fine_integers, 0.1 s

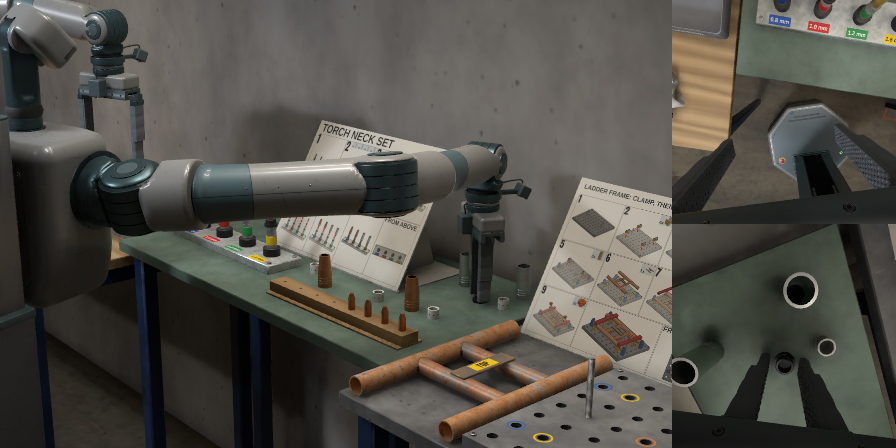R 579 -644 20, 0 0 -100, -72 -70 0, 36. L 384 119 241, 0 0 -100, 0 -100 0, 128. Base. Camera -1234 -1517 757, 80 53 -29, 55 -83 -1
57934,-64380,1968,28927,-12175,-25,3617,38379,11885,24107,-31398,-27,37,12800,0,0,0

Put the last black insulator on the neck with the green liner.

57893,-64443,2013,28930,-12180,-19,1717,38358,11922,24111,-31401,-27,33,12800,1,4,-1
